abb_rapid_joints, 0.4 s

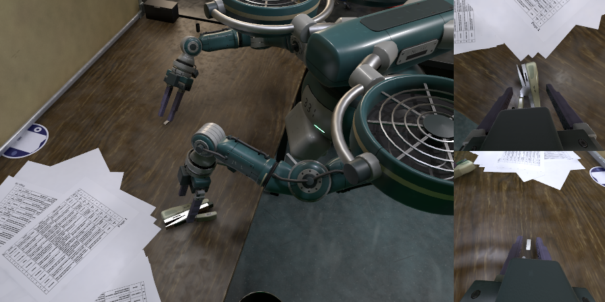R joints -6 65 8 85 92 -59 -44, 381 -400 33, 56 31 -76, 49 -87 0, 28. L joints 68 -10 -61 54 41 -89 46, 449 -44 50, 29 -4 -96, -13 -99 0, 72. Torso joints 446. Camera 576 462 834, -28 -60 -75, -90 43 0
T_ROB_R: MoveAbsJ [-5.5,65.4,8.3,85.4,92.0,-59.0,-44.3], vmax, fine, tool0;
T_ROB_R: g_MoveTo 28.2;
T_ROB_L: MoveAbsJ [68.3,-10.5,-61.4,53.6,40.6,-89.1,46.2], vmax, fine, tool0;
T_ROB_L: g_MoveTo 72.0;
Set_torso [445.8];

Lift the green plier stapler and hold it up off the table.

T_ROB_R: MoveAbsJ [-5.8,65.7,8.8,85.7,92.2,-59.3,-44.0], vmax, fine, tool0;
T_ROB_R: g_MoveTo 30.6;
T_ROB_L: MoveAbsJ [67.8,-10.3,-61.5,53.9,40.3,-88.9,46.3], vmax, fine, tool0;
